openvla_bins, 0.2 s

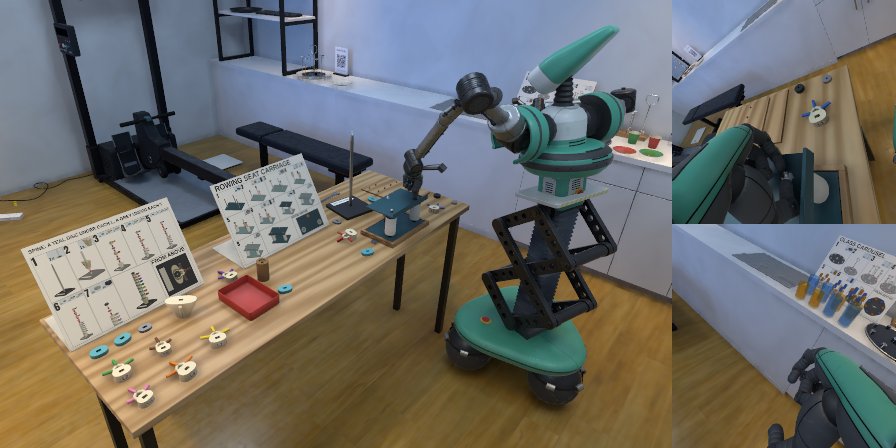R 878 -442 2358, -33 75 57, 36 -46 81, 34, tips 16 13 110, 15 80 110, 6 44 74, -10 40 66, -21 39 60. L 308 -101 1846, -1 87 49, -22 48 -85, 4, tips 18 -33 106, 18 -61 108, 7 -43 74, -10 -40 66, -22 -39 59. Base. Camera 940, 1 -87 -49

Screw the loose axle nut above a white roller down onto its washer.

128 128 128 128 128 128 90 128 128 128 128 128 128 128 128 128 128 128 128 128 128 128 128 128 128 127 142 135 0 128 128 128 128 129 128 128 128 128 128 128 128 128 128 128 128 128 128
